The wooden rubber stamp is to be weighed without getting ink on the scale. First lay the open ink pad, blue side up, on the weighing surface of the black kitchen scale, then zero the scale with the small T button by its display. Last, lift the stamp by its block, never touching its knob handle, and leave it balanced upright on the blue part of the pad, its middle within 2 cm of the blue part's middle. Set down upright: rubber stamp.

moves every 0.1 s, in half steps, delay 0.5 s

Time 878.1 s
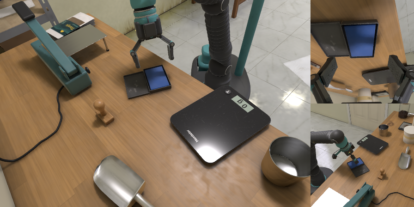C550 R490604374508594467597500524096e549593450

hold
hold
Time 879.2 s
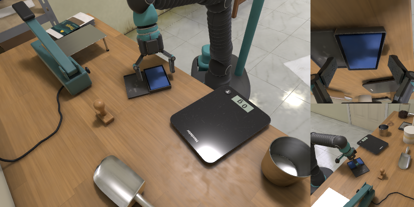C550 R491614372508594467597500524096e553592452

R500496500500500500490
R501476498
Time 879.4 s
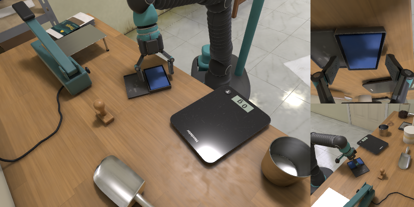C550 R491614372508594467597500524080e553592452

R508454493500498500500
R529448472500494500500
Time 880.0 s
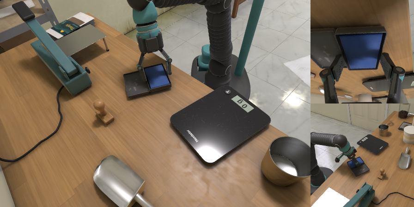C550 R491610372508594467597500524072e552593452

R578502426498484499500
R579502424498484499500
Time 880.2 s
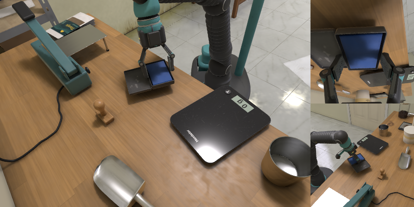C550 R496604366509594468596500528072e550594447

R577502423498484499500
R574502428498484499500
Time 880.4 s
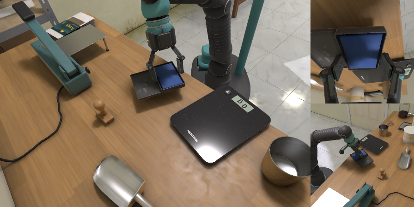C550 R504603358510594468595500532072e551595443

R567502433500486497500
R560502443500490497500
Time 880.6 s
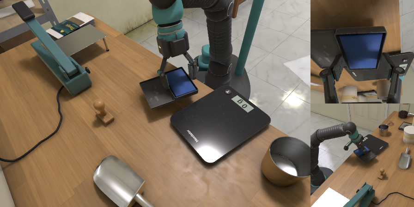C550 R510603353512594469593500537072e551595441

R550502450498492499500
R540500463498492499500
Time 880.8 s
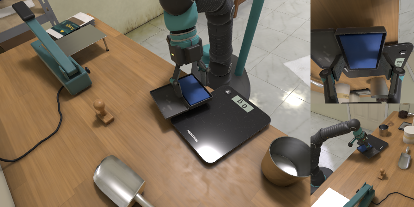C550 R518604345514594470591500542072e552597436

R530500470
R516500485
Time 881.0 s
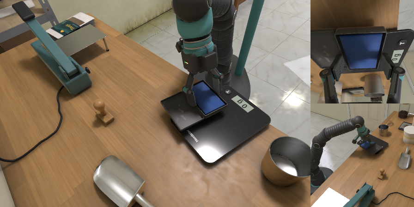C550 R526604337515594470588500547072e552599430

R506500495500498500500
hold
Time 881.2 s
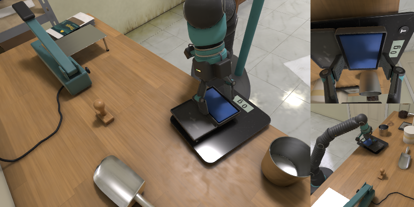C550 R532604331517594471587500550072e553602424

hold
hold
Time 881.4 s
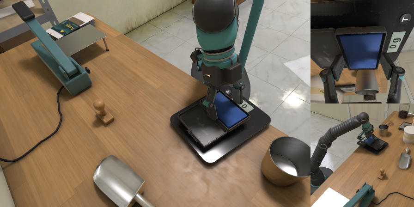C550 R537604327518594471585500552072e553605418

hold
R494510508
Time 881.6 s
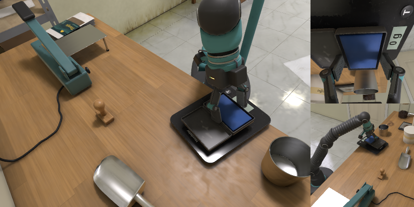C550 R537604326518594471585500552072e553605417

R489520514
R490522513
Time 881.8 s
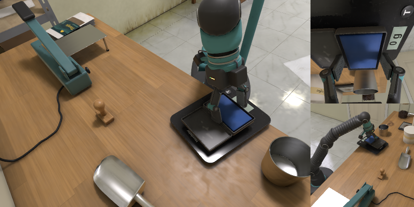C550 R537604326518594472585499553072e553605417

R496518505
R499512502
R500504500
hold
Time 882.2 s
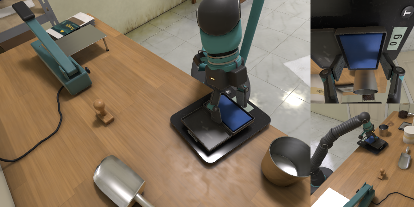C550 R537606327518594472585499553072e554603421

hold
hold
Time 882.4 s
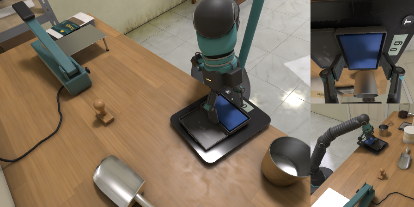C550 R536608328518594472585499553072e554602423

R500502500500500500514
hold
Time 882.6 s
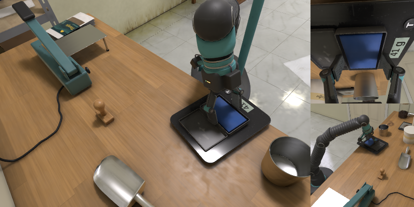C550 R536609328518594471585500553072e555601424

hold
hold
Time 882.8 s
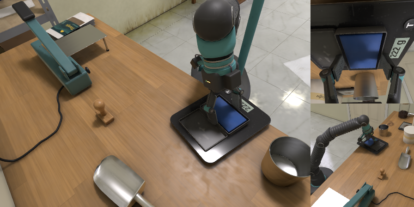C550 R536609328518594471585500553072e555601424

hold
R500498500
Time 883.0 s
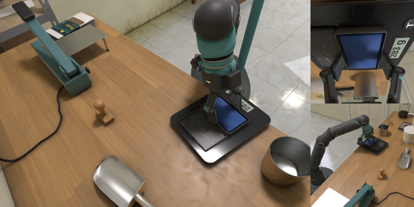C550 R536609328518594471585500553072e555601424

R500490500
R500478500
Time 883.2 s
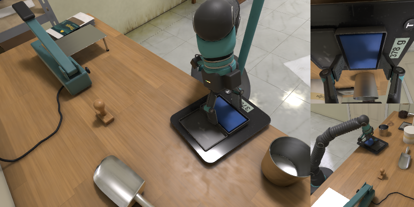C550 R536609328518594471585500553072e555601424

R500470500
R500468500
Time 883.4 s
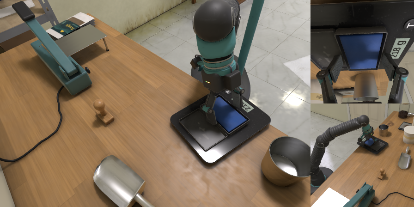C550 R536609328518594471585500553085e555601424

R500476500
R500488500
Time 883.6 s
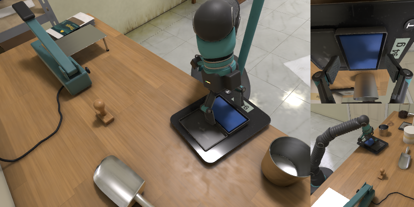C550 R536609328518594471585500553086e555602423

hold
R500500500
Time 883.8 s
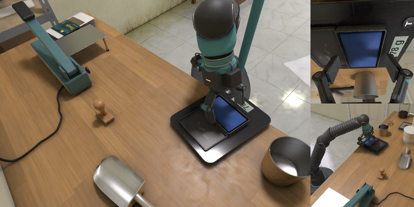C550 R536607328518594471585500553086e554602422

hold
R500500503502502501460
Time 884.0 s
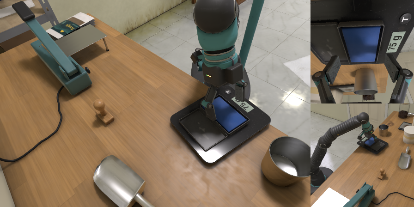C550 R536603328518594471585500553086e553605418

R506500519507512500460
R513500537513522502460
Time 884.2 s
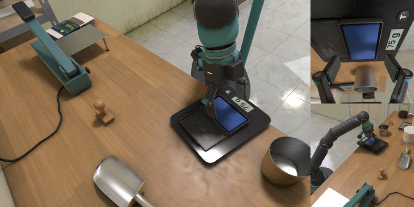C550 R536602328518594471585500553086e552605417

R515500546516528505500
R517502545518528506460
R515502544520530507460
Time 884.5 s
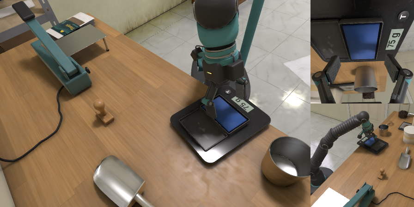C550 R536602328518594471585500553086e552605417

R515504544520530507460
R515506544517530508473
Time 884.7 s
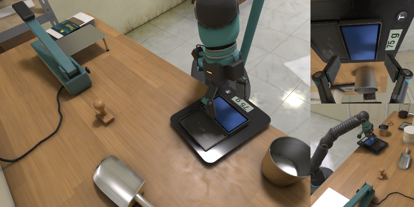C550 R537602330516595473588498548085e554603421

R513506542514528508500
R513504537512524507500
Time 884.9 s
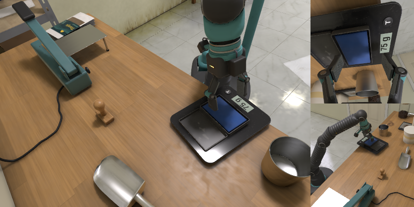C550 R538603335512597478592497538058e557601424

R510504530511520506500
R507504518
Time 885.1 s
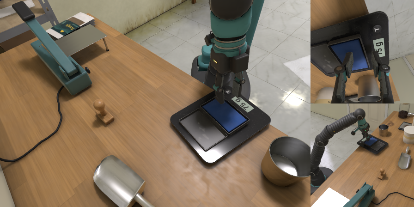C550 R540603340507598483596498528022e559599427

hold
hold
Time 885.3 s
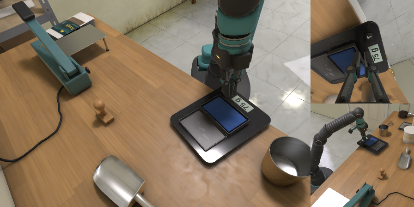C550 R541604344503599488599499517000e561597431

hold
R500518500506500499500
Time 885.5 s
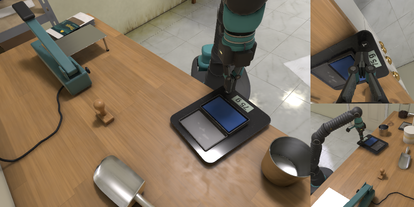C550 R542604347501600491599500510000e562597432

R499536502508500499500
R500538500507500498500
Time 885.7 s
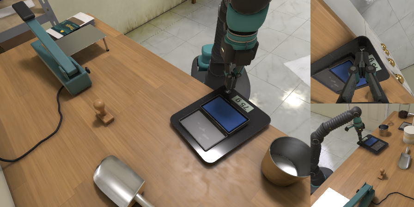C550 R543604350499600494600502506000e563596434

R500524503503500500500
R500514500
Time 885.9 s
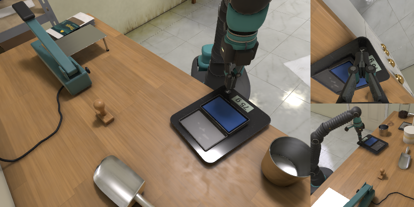C550 R543604350499600494600501506000e563596434

hold
hold
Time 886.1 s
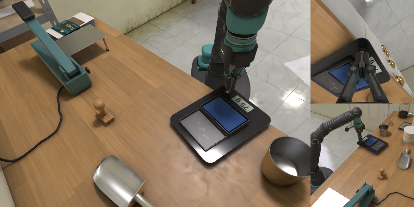C550 R543608350499600497600501506000e563596434

R493478500497504500540
R480454497495508504540
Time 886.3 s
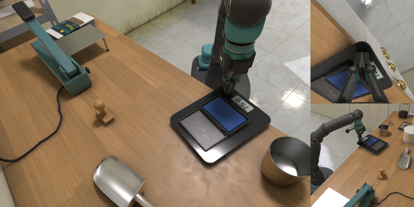C550 R543611350500600499600500506000e563595435

R447450498491518508540
R415466494489526512540
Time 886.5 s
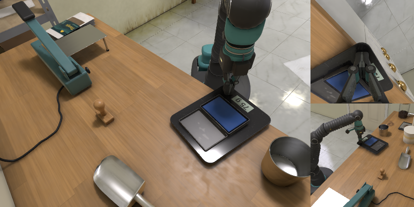C550 R543611350499600498600501506000e564595435

R390478493485534514540
R384486491482538514540
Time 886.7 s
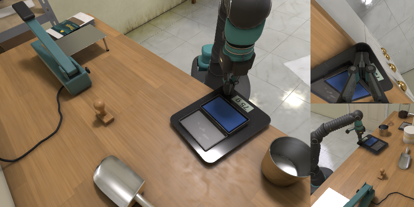C550 R543610350499600498600501505000e563596434

R382488492480540513540
R382490492479540514540
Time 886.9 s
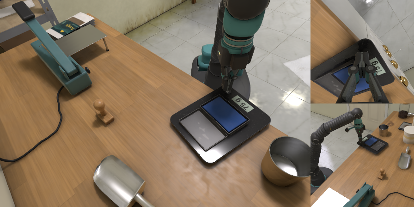C550 R538604349497600495600503499000e562597432

R379490492478542513540
R380488493476542512540
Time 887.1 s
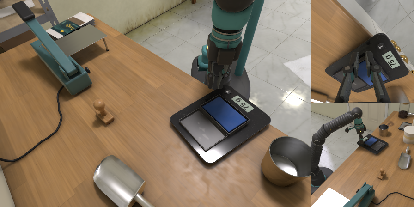C550 R527602349491599491599507487033e558598430

R380490490474540511531
R386488492474538511500
